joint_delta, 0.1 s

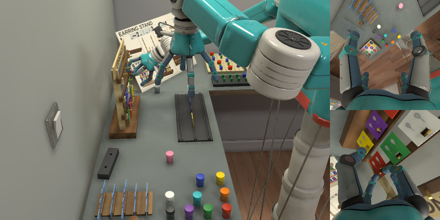R joints 27 50 -30 86 23 -49 46, 611 -433 180, 76 -12 -64, 63 -12 77, 72, tips 0 -58 123, 1 0 119, 0 28 123, -30 0 123. L joints 91 42 -62 92 -81 102 -19, 457 120 428, 0 0 -100, 1 -100 0, 126, tips 0 73 123, 73 0 123, 0 -73 123, -73 0 123. Torso joints 590. Base. Camera 559 861 812, -5 -84 -54, -100 8 -3

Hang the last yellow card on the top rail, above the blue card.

R491490506501464511517501t500500500i500500501m500499500r500500500
